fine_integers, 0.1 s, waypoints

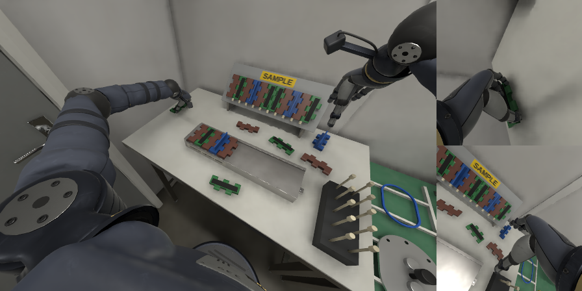R 570 -81 273, 0 0 -100, 100 0 0, 96, tips 15 -12 123, 21 106 124, 4 106 125, -13 107 122, -28 104 102. L 654 563 14, 3 42 -91, -100 7 0, 52, tips 15 -1 125, 15 -93 125, 6 -43 74, -10 -40 66, -21 -39 59. Base. Head 29 50. Camera 118 37 522, 57 31 -76, 48 -88 0
56951,-8119,27298,-22213,-22214,5,9600,1495,-1204,12306,2111,10565,12424,395,10633,12532,-1254,10668,12163,-2815,10435,10223,65360,56318,1431,-19042,20450,4241,5244,1536,-56,12453,1494,-9252,12518,632,-4348,7422,-972,-4006,6596,-2135,-3874,5946,0,0,0,4978,8684

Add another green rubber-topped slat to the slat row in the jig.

56950,-8119,27300,-22214,-22214,2,9600,1492,-1200,12307,2113,10562,12425,393,10631,12533,-1256,10666,12164,-2816,10434,10224,65363,56464,1445,-19037,20438,4228,4538,1536,-456,12453,1495,-8604,12519,634,-4356,7386,-974,-4009,6611,-2075,-3886,5825,25,-1,3,4978,8684
